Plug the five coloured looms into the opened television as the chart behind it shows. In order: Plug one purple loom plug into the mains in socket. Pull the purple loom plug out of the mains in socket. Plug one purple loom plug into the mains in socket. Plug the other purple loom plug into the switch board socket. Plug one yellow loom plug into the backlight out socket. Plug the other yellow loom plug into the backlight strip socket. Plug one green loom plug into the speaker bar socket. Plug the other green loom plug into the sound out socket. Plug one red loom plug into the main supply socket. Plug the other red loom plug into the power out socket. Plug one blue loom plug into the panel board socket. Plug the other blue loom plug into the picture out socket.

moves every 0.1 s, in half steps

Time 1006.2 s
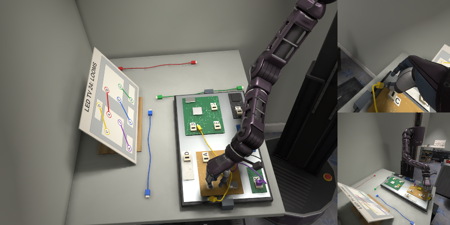C551 R523729356492596474405485473010t513523605i513555605m505537562r492534556l482533550e571683439

R512500483530466511500
R510502482528466511500
R510504482528464511500
R507508483526464512500
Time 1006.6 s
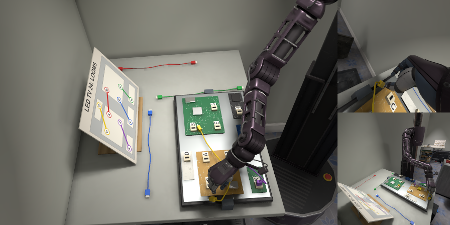C551 R525730353488599492416486448010t513523605i513555605m505537562r492534556l482533550e568679434

R505510485522464509500
R504514487519464506500
R503516489515470505500
R502516492511478503500
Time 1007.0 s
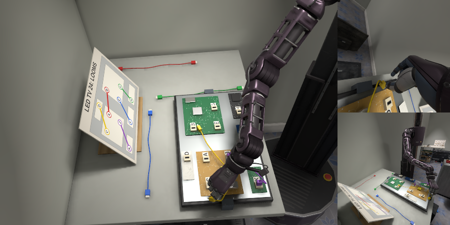C551 R525733351483599503432491427010t513523605i513555605m505537562r492534556l482533550e566676430

R504512495506486500500
R502508499502492501500
hold
R504502501
